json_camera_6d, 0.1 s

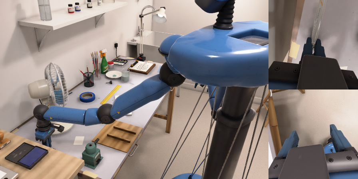R 492 -13 1695, -3 58 82, 93 31 -18, 80. L -459 300 1236, -6 86 51, 28 -47 84, 10. Base. Camera 1660, 2 -87 -48
{"right": {"position": [0.492, -0.013, 1.695], "rotation": [0.358, -0.755, 0.550, 0.933, 0.310, -0.181], "gripper": 0.080}, "left": {"position": [-0.459, 0.300, 1.236], "rotation": [-0.958, -0.191, 0.212, 0.279, -0.472, 0.836], "gripper": 0.010}, "base": [0.000, 0.000, 0.000]}

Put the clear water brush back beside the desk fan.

{"right": {"position": [0.492, -0.013, 1.695], "rotation": [0.358, -0.755, 0.550, 0.933, 0.310, -0.181], "gripper": 0.080}, "left": {"position": [-0.462, 0.310, 1.243], "rotation": [-0.959, -0.186, 0.216, 0.279, -0.464, 0.841], "gripper": 0.000}, "base": [0.000, 0.000, 0.000]}
